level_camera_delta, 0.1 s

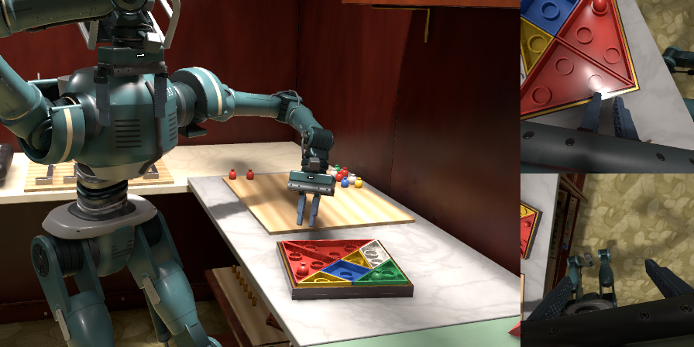R -221 201 1087, 0 100 0, -66 0 -75, 110. L 127 522 1443, -15 90 -41, -94 1 35, 19. Base. Camera 600, 1 27 96, 100 -3 0

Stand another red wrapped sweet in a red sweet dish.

R500500500500500500500 L507500570500497500500 B500500500
